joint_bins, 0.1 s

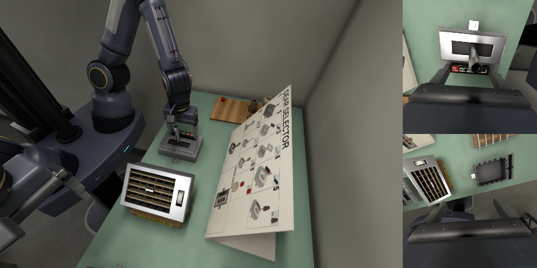R joints -14 4 -1 100 -20 80 17, 380 -219 284, 0 0 -100, 0 -100 0, 110. L joints 12 22 15 128 -41 39 -44, 347 205 65, 1 -3 -100, -98 -17 0, 89. Torso joints 540. Base. Camera 632 -182 592, -31 58 -75, 89 45 -2

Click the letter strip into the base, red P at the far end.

128 128 128 128 128 128 128 255 128 128 128 127 128 128 128 183 128 128 128 128
